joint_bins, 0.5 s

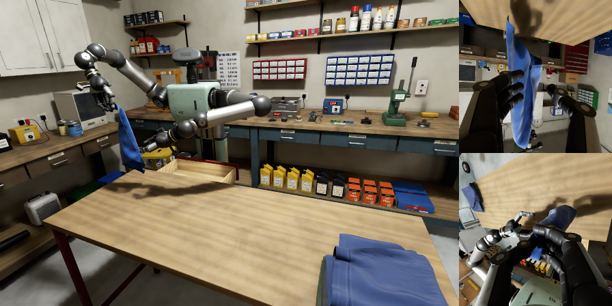R joints 146 26 -131 81 -44 64 -99, 588 -97 1281, 4 50 -87, -7 -86 -50, 0, tips 0 -4 142, 23 5 144, 0 14 147, -23 6 145. L joints 94 58 -100 116 -17 14 -8, 557 30 1082, 25 -88 -40, 96 28 0, 38, tips 0 28 144, 23 -28 146, 0 -28 146, -23 -28 146. Torso joints 720. Base. Camera 1350 852 1463, -84 -40 -37, -41 91 -5

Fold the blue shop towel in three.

127 129 128 130 128 126 128 0 128 128 128 128 128 128 128 128 128 128 128 128 123 122 128 134 139 107 133 80 128 129 129 128 127 128 128 127 129 128 127 129 131 128 128 128
